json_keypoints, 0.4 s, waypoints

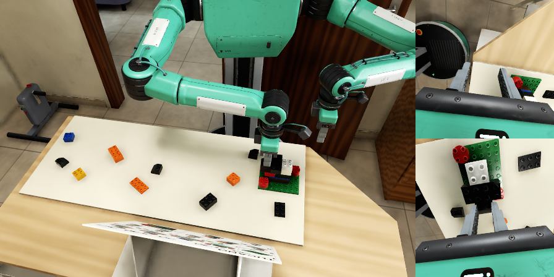R 564 40 111, 0 1 -100, 98 -17 0, 24. L 455 222 110, 1 0 -100, 98 -18 1, 52. Base. Camera 1188 -89 877, -68 -5 -73, -3 100 -5
{"right": {"points": [564.5, 39.5, 231.4, 542.7, 44.1, 111.5, 586.3, 36.4, 111.4]}, "left": {"points": [454.1, 222.2, 230.1, 490.0, 215.7, 110.3, 419.6, 228.7, 109.9]}, "base": [0.0, 0.0, 0.000]}

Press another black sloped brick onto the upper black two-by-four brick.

{"right": {"points": [564.4, 40.1, 231.4, 528.7, 47.1, 111.5, 599.9, 34.6, 111.4]}, "left": {"points": [454.2, 222.2, 229.9, 490.1, 215.8, 110.1, 419.7, 228.7, 109.7]}, "base": [0.0, 0.1, 0.000]}
